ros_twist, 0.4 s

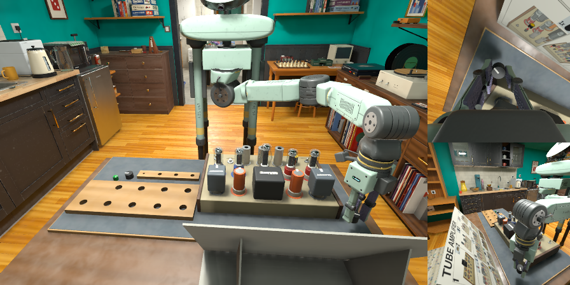R 779 314 82, 0 0 -100, 45 -89 0, 26. Base. Camera 1203 -14 514, -88 -4 -48, -4 100 -2

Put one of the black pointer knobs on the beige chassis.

twist: {linear: {x: -0.132, y: -0.017, z: 0.198}, angular: {x: 0.01, y: -0.01, z: 0.90}}
gripper: {position: 0.000}
cmd_vel: {linear: {x: 0.000, y: 0.000}, angular: {z: 0.000}}
